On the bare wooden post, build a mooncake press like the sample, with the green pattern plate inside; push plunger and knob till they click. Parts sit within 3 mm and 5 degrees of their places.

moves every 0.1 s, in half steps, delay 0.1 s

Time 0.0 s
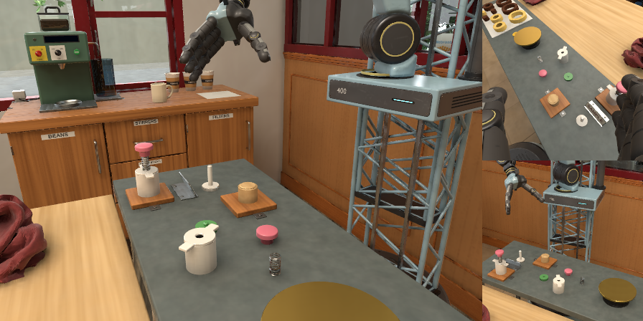C520 R489518473492562422403514521152t500408676i530590678m500590678r470590678e571389532

hold
Ri500503499r500503499
Ri500513494r500513494
Ri500520490r500520490
Ri500527483r500527483
Ri500521485r500521485
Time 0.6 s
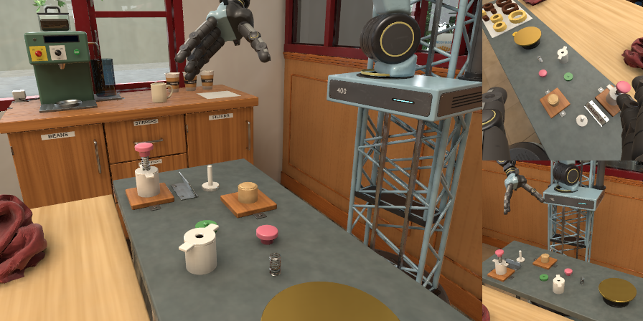C520 R489518473492562422403514521152t500407676i530610668m500590678r470610668e571389532

Ri500513489r500513489
Ri500507494r500507494
hold
hold
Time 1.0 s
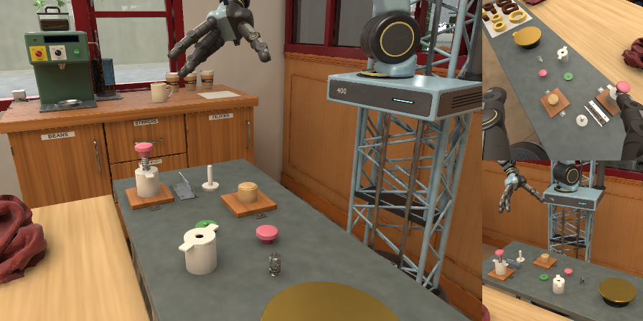C520 R489518473492562422403514521152t500407676i530624657m500590678r470624657e571389532

R495504491502500499500t500504500m500497500
R486512477508500499500t500507500m500493500
R475516454516498498500t500510500m500490500
R465512430523496500500t500510499m500490499
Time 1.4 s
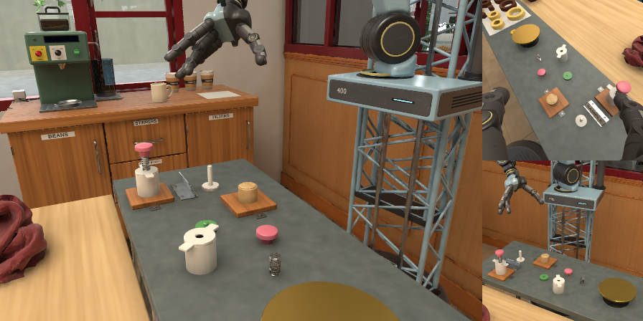C520 R486520468493567426403514521144t500415676i530625657m500583679r470625657e569390530

R461500414530496500500t500509499m500490499
R466482408532498499500t500508500m500490500
R472466408532498501500t500507500m500490500
R480460412534498501500t500506500m500489500
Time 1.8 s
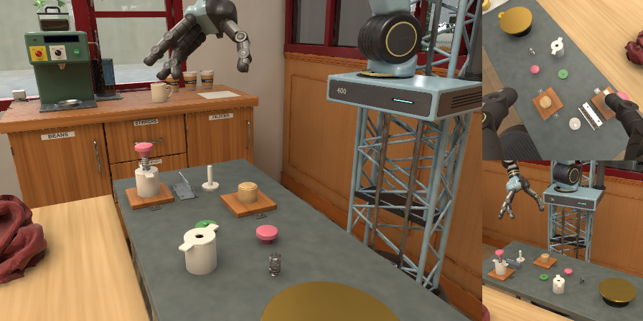C520 R479518449496582442403510521121t500425676i530625657m500570678r470625657e567391522

R485462414534498501500t500507500m500489500
R490476419534496501500t500507500m500489500
R496496423535496498500t500508499m500489500e469518447
R499532430535498498500t500509499m500489500e453528440
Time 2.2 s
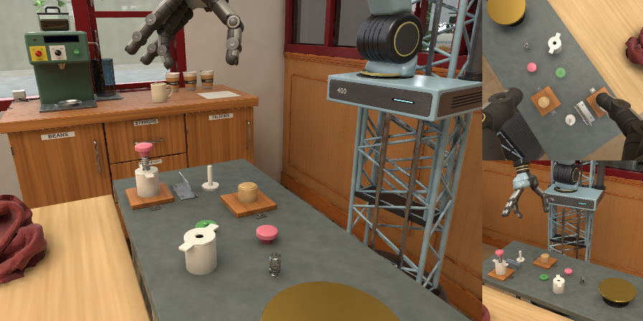C520 R477513432498593464402505520100t500433676i530625657m500556678r470625657e564393512

R500568439534498499500t500509500m500489500e449536427
R505592449528496501500t500509500m500495500
R506602462522496501500t500509500m500495500
R506606475517498500500t500509500m500496500
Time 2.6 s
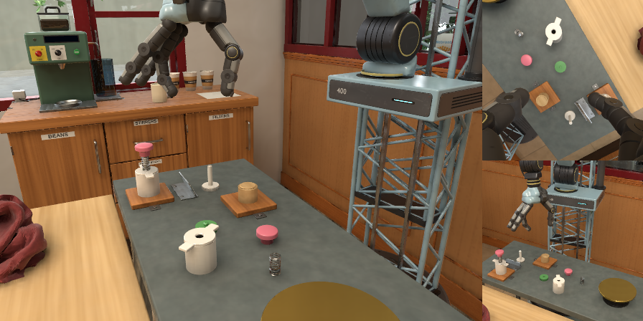C520 R477531421499599485402502519081t500443676i530625657m500547678r470625657e553401496

R503606480515500501500t500509500
R505606479513500500500t500501500m500499500
R503600480509498501500t500510499i500497503m500483497r500497503
R502588480504498501500t500501500i500500501m500499500r500500501
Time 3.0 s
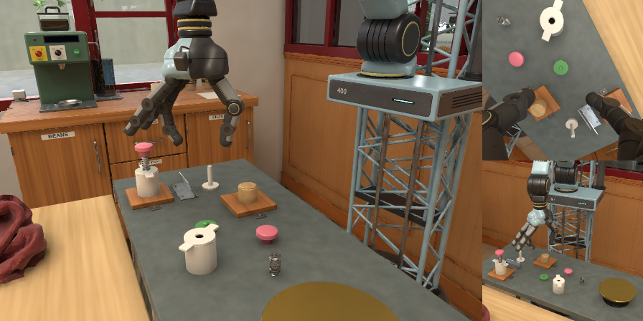C520 R478553417500600494402501518067t500450676i530624657m500540677r470624657e544412482

R502570480t500504500
R503550484t500502500
R501532491
R501514497i500501499m500502500r500501499
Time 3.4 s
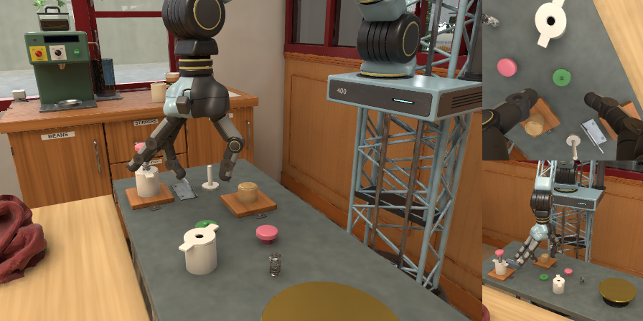C520 R479565414500600495402501518066t500453676i530624658m500542678r470624658e540418476

hold
R500498500
Ri500502498r500502498
R500502500t500502500m500498500
R501514502t500505500i500502498m500496500r500502498
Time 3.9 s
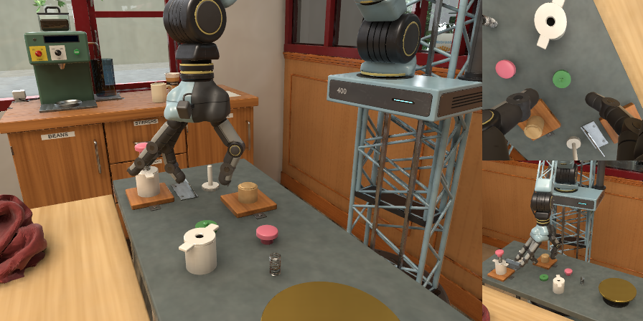C520 R479566413499600495402500518066t500454676i530623659m500543678r470623659e540418476

R501530504t500510499i500500499m500485498r500500499
R502552506t500501500i500502498m500499500r500502498
R503570508t500503500m500497500
R502578506t500498501m500505501
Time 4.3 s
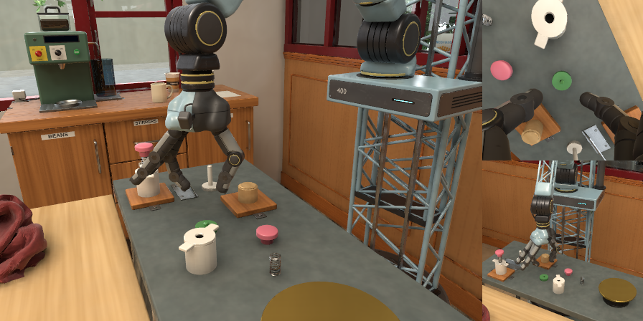C520 R479574414500600495402501518053t500459675i530621661m500536677r470621661e536423473

R501574504i500505496r500505496
R501560502t500499500
R500546500i500502498r500502498
R500532500
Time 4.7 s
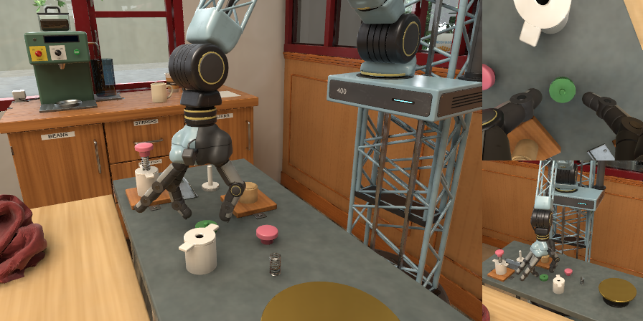C520 R479588415500600495402501518057t500458676i530625657m500539678r470625657e531430469

R500520500
R503510501
hold
hold
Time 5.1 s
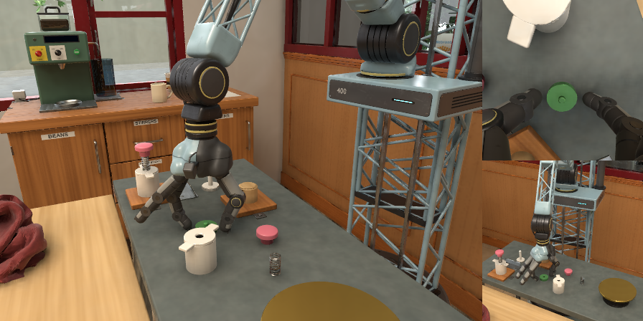C520 R479592415499600495402500518058t500458676i530624657m500540678r470624657e530431468

hold
Rt500501500m500498500
R499500503t500505500m500495500
hold
Rt500505500m500495500
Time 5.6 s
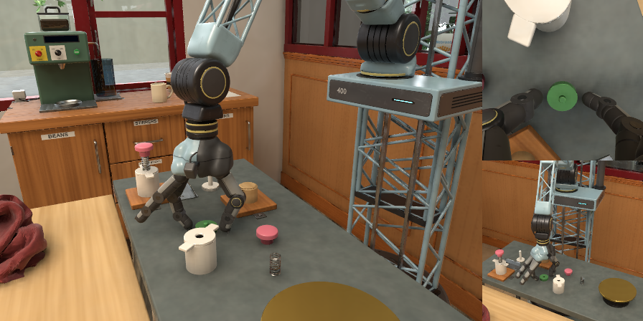C520 R479592415499600495402500518052t500461676i530624657m500537678r470624657e530431468

Rt500505500m500495500
Rt500505500m500495500
Rt500505500m500495500
Rt500505500m500495500
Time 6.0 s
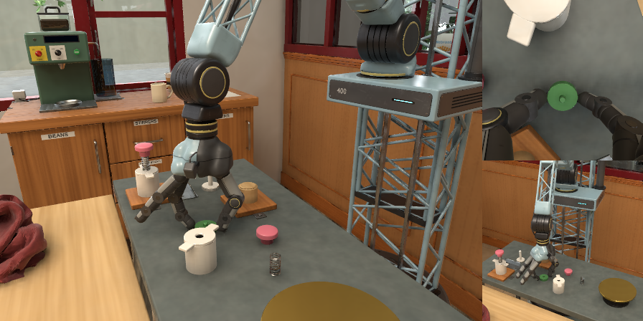C520 R479592415499600495402500518042t500466676i530624657m500532678r470624657e530431468

Rt500501500m500498500
Rt500504499i500496503m500492498r500496503
Rt500508498i500493506m500486496r500493506
Rt500509497i500492506m500485495r500492506
R500498500t500510497i500492506m500485496r500492506
R503484503500504500500i500492506r500492506
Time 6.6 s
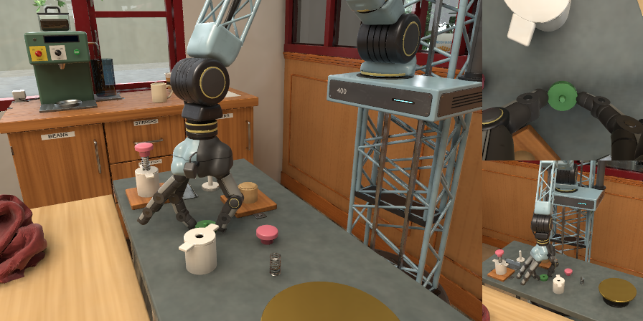C520 R479592415499600495402500518038t500468676i530617663m500530677r470617663e530431468

R506470506500508500500i500492505r500492505
R512462515500518500500i500492505r500492505
R518466521500528500500i500492505r500492505
R523472528500536500500i500492505r500492505
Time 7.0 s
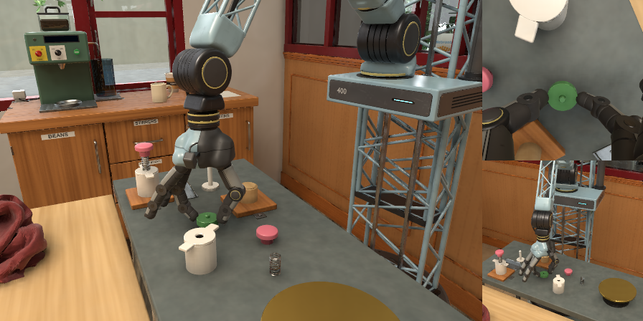C520 R481586417499600495404500527038t500468676i530607670m500530677r470607670e535425470

R523474530500538500500i500492505r500492505
R523476530502538499500i500493504r500493504
R525476529502538499500
R525476529500538500500
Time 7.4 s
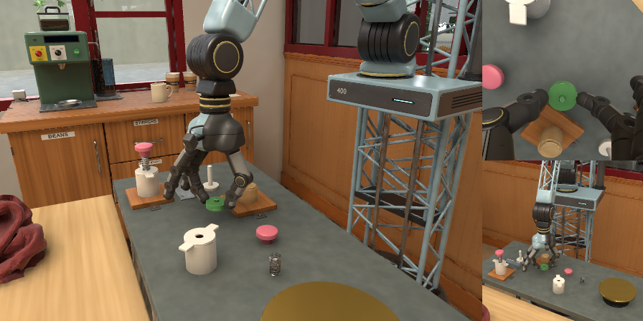C520 R486581424498600495415501553038t500468676i530598675m500530677r470598675e544419471

R523476530500538500500
R521476531500538500500
R525478529502538499500
R525478529502536499500
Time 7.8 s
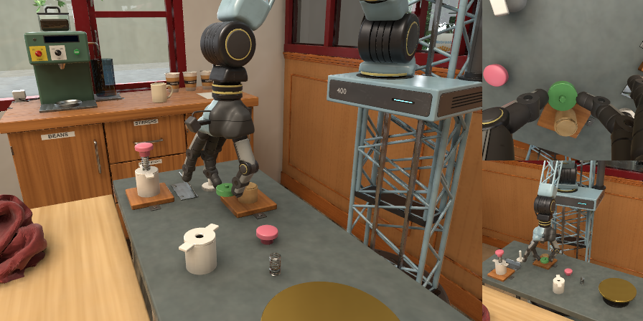C520 R491576430496600495434501575038t500468676i530597676m500530678r470597676e551413472

R524478527502536499500
R523476530500538500500
R523476530500538500500e532478514
R523480530500538500500
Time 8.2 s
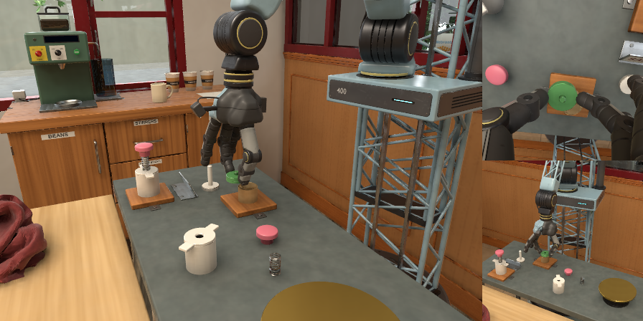C520 R496571436495600497457501590038t500468676i530597676m500530678r470597676e559408475

R523490528502536499500
R519510523502530499500
R515530518502522499500
R506536511502512499500
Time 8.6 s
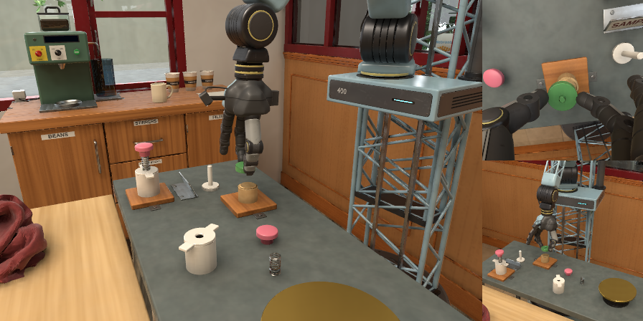C520 R501571442495600498480501598038t500468676i530597676m500530678r470597676e562407473

R501530504
R500516500
hold
hold
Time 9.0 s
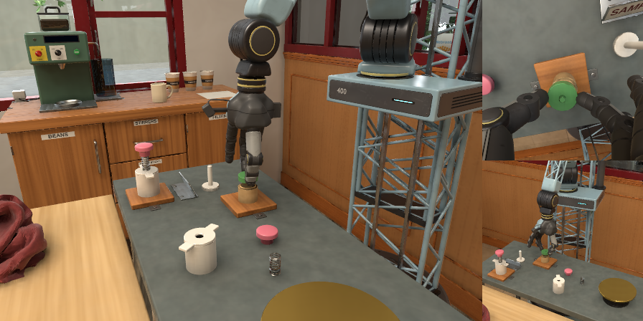C520 R501576443495600499484500599038t500468676i530597676m500530678r470597676e560410471

hold
R501502502
R499504504
R498506507
R499508504
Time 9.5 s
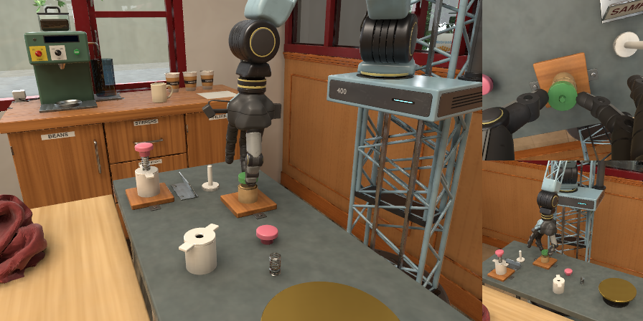C520 R501576443495600499483500599038t500468676i530597676m500530678r470597676e560410471

R501510502
R500512500498500501500
R498512501
R498510501
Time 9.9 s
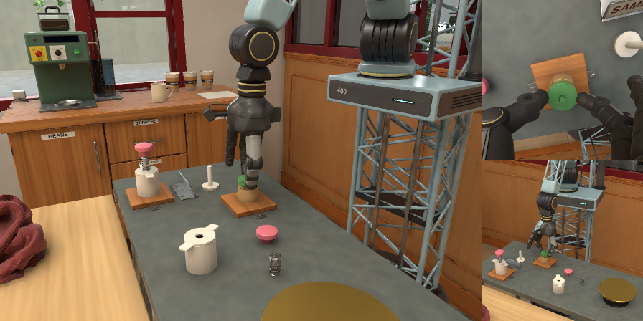C520 R501579444495600499483500599038t500468676i530597676m500530678r470597676e559411471

R500510500
R502510499
R500508500
R500498500
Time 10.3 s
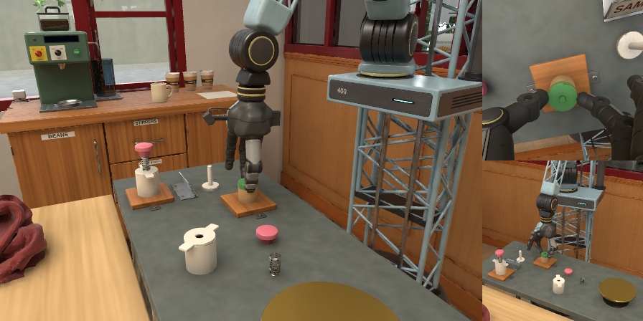C520 R501580444495600498483501599038t500468675i530597676m500530677r470597676e557412470

R500498500
hold
hold
hold
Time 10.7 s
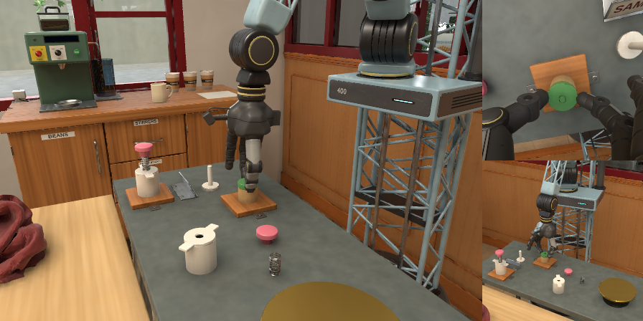C520 R501580443495600498483501599039t500468675i530597676m500530678r470597676e557412470

hold
R500502500t500505499m500492498
Rt500501500m500499500
Rt500499500m500501500
R501502502
Rt500499500
Rt500499500m500501500
Rt500495500m500504500
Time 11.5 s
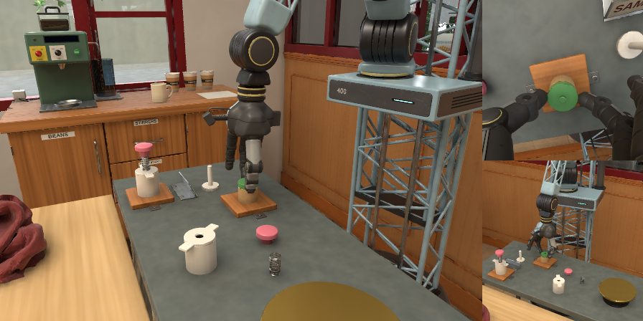C520 R501580444495600498483501599043t500466676i530597676m500532678r470597676e557412470

R500498500t500492500i500513492m500507500r500513492
R500484500t500494500i500520488m500505500r500520488
R498466501t500497500i500520487r500520487
R489446512499496504500i500514490r500514490
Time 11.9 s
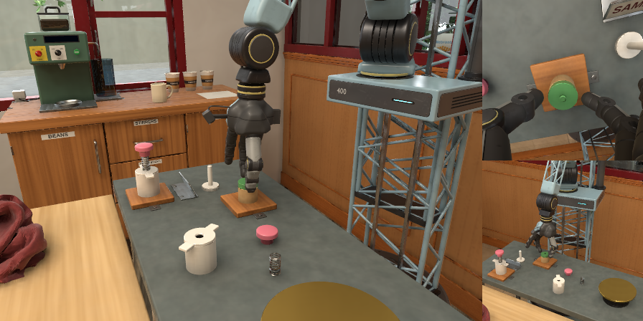C520 R501577444495600498484501599054t500460676i530616665m500538678r470616665e559410472

R477438525498490511500
R465454540498484518500i500505496r500505496
R457476551497480522500i500505496r500505496
R452496555496476525500
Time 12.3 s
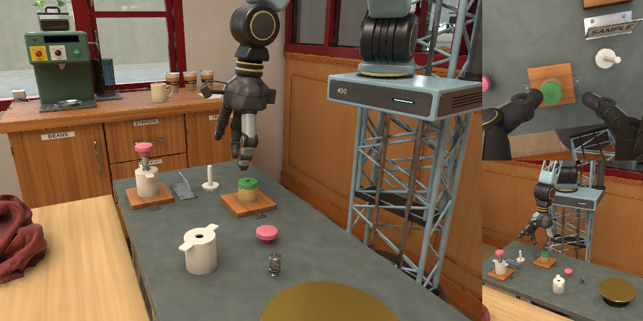C520 R495568450486599496475500597054t500460676i530622660m500538678r470622660e564404479

R452502555496476525500
R458506549495480523500i500502498r500502498
R463506540496484518500
R466508537498486518500i500503497r500503497
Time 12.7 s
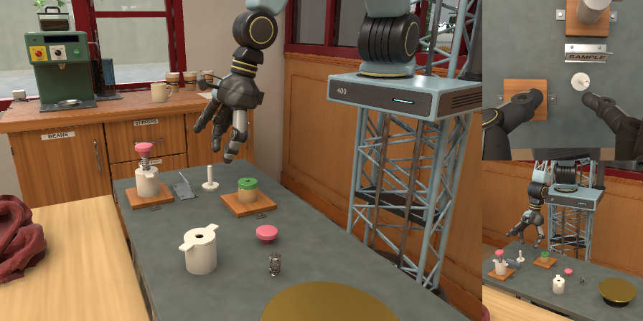C520 R484568461469594489458497591055t500460676i530622659m500538678r470622659e557402491

R470514536497486516500
R475520530496488514500
R481522524497492510500
R491520510
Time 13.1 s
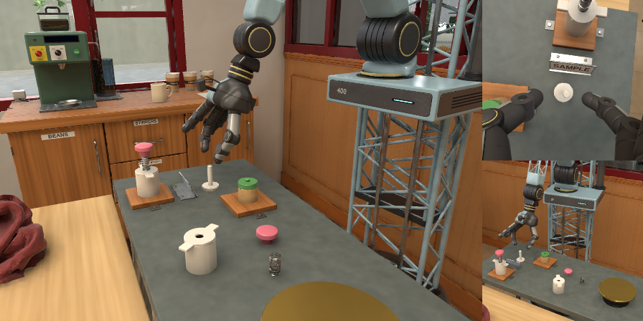C520 R478572468461591484451494587055t500460676i530622659m500538678r470622659e548403499

hold
R500502500
hold
hold
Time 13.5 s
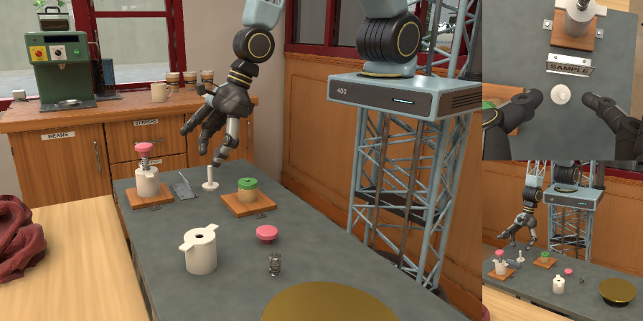C520 R478573468461591484451494587055t500460676i530622659m500538678r470622659e546404499

R500506500t500502500i500502498m500498500r500502498
R499514503t500504500m500495500
R497522503t500504500
R496528501t500504500i500503497m500495500r500503497
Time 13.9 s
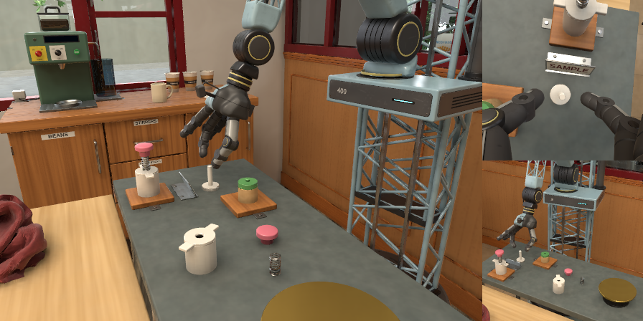C520 R478576468461591484451494587048t500463676i530621660m500534678r470621660e543406498

R498534501t500504500m500495500
R500536500t500504500m500495500
R500536500t500504500m500495500
R500532500t500504500m500495500
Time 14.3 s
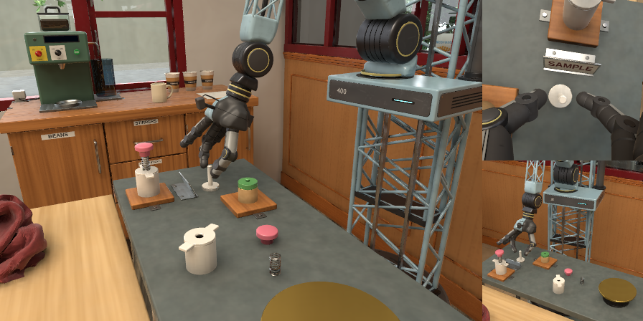C520 R477583468461591484451494587038t500467676i530621661m500529678r470621660e537411496

R500526500t500504500m500495500
R501520502t500504500m500495500
R500514500t500504500m500495500
R500510500t500504500m500495500
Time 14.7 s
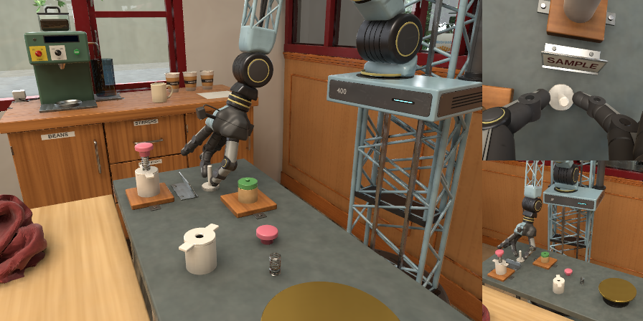C520 R477588468461591484451495587028t500471675i530621661m500523678r470621661e533414495

Rt500504500m500495500e499504490
Rt500504500m500495500
Rt500504500m500495500
Rt500504500m500495500
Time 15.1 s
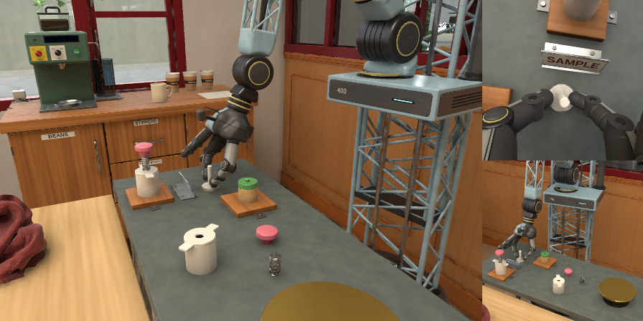C520 R478589468461591484451495587017t500476675i530621661m500517678r470621661e532415494

Rt500504500m500495500
R500500500t500504500m500495500
Rt500504500m500495500
Rt500501500m500499500
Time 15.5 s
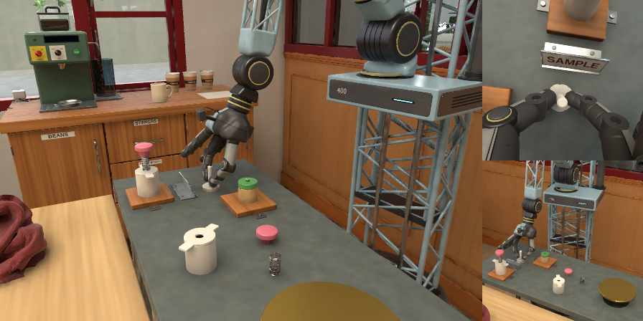C520 R477589468461591484451495587009t500480676i530621661m500512678r470621661e532415494

Rt500503499i500503497m500494497r500503497
Rt500507497i500499500m500487494r500499500
Rt500510496i500495504m500483492r500495504
Rt500510496i500494505r500494505
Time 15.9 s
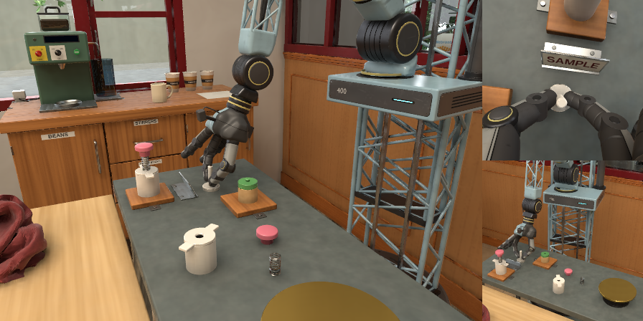C520 R477589468461591484451495587006t500481675i530616665m500511677r470616665e532415494

R500496500t500514495i500496503m500479490r500496503
R500484500t500524488m500464478
R505468496501498502500t500533481i500498501m500452465r500498501
R519452483501496502500t500533482i500497502r500497502
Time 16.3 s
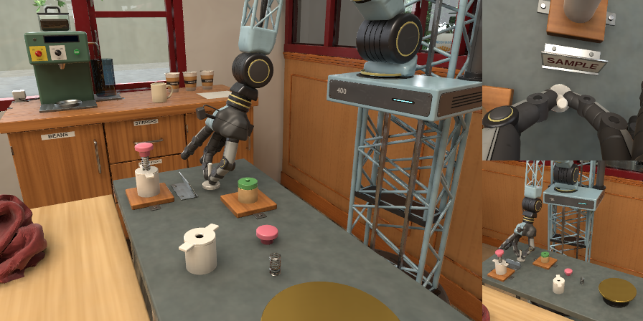C520 R478586468461590484450494587004t500482674i530611668m500510677r470611668e535412494

R534442465500494500500i500495503r500495503
R550444449501490497500i500494504m500452465r500494504
R559450439501488497500
R562458436502486499500i500496502r500496502
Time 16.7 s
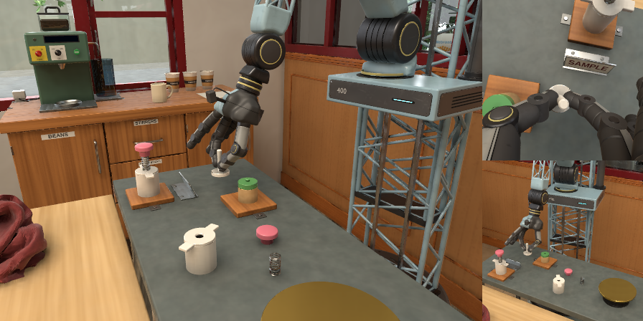C520 R487574458462591481445494583004t500483674i530605672m500510677r470605672e551404492

R561464438502488499500
R555476445501488497500
R543486453500490500500i500497501r500497501
R526502472500494500500i500496502r500496502
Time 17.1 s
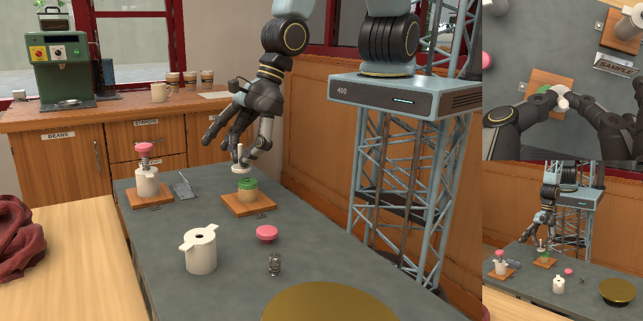C520 R499568446464591479438494578004t500483674i530602673m500510677r470602673e563400488

R514512485i500495502r500495502
hold
R500504500i500496502m500451464r500496502
hold
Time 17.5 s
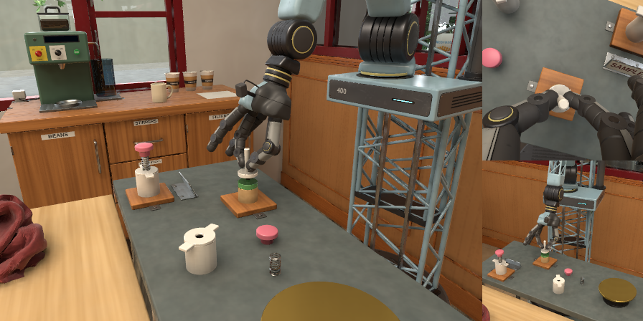C520 R501570444465591479437494578004t500483674i530597675m500510677r470597675e563401486

hold
hold
R500500500
R501500497503500501500
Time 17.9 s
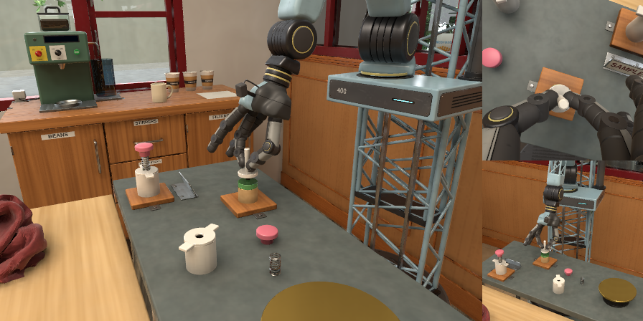C520 R501570444465591479437494578004t500483674i530595676m500510677r470595676e563401486

R501502496503500503500
R501502496503500503500
R499502498503500503500
R499504498
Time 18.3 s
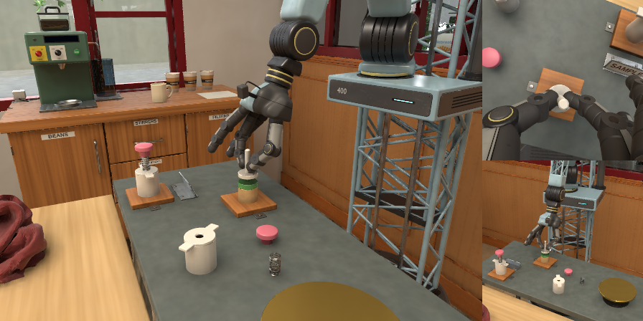C520 R501571444463591481437491577004t500483674i530595677m500510677r470595677e566402482

R501508497503500501500
R500510500
R501512502
R501512502
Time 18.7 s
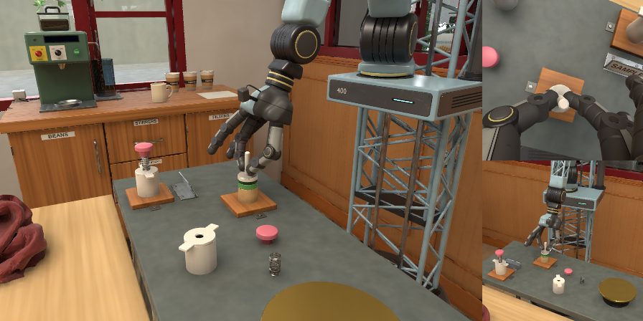C520 R501573444462591482437489577004t500483674i530595677m500510677r470595677e565403479

R500512500
R500510500
R500500500
hold
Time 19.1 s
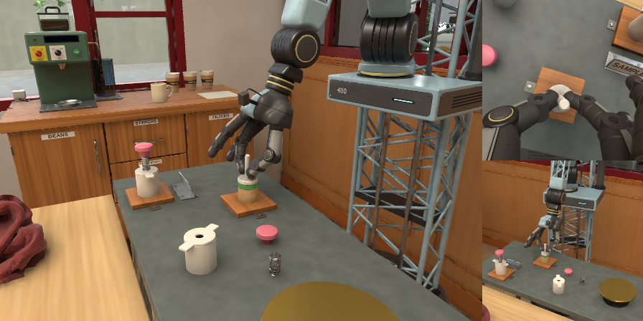C520 R501574444462591482437490577004t500483674i530595677m500510677r470595677e564404478

hold
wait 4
R500504500
R500508500
R500512500
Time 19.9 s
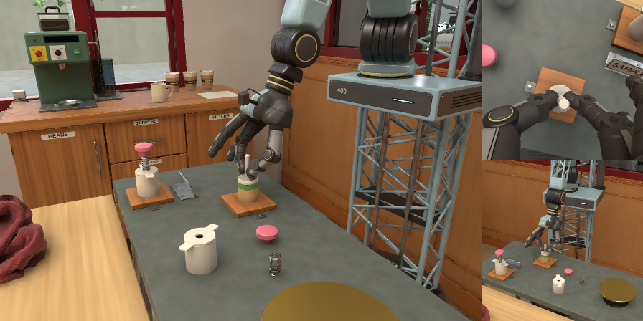C520 R501574444462591482437489577004t500483674i530595677m500510677r470595677e564404478

R500516500
R500520500
R500522500
R499526498
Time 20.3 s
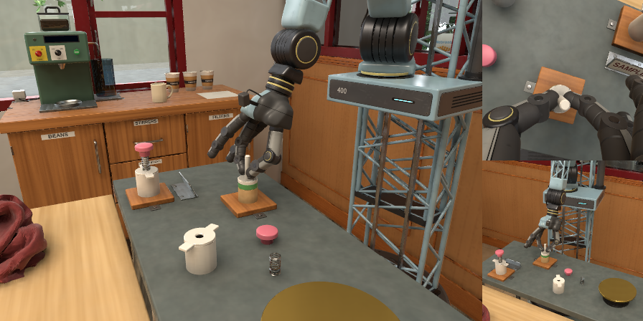C520 R501575444462591481437490577003t500484673i530595677m500511677r470595677e563404478

R500530500
R497502499500500500500
R498500501502500499500
hold
